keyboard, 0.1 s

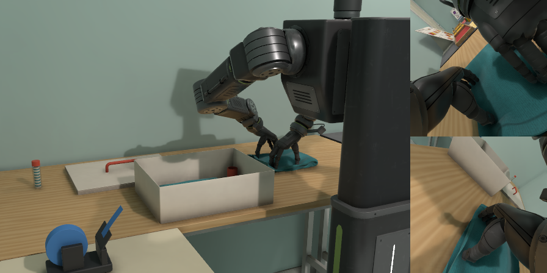R 282 471 1442, 0 100 0, -92 0 -40, 77, tips 13 -5 103, 18 84 105, 3 84 104, -11 79 102, -22 77 91. L 235 470 1553, 0 100 0, -92 0 -40, 75, tips 12 5 103, 18 -83 104, 4 -83 105, -11 -80 102, -23 -80 90. Base. Camera 492, 0 25 97, 100 0 0

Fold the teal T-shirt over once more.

R> a1 z3 ring 0 2 0 L> a1 s1 z4 thumb 0 0 1 little 0 -1 0
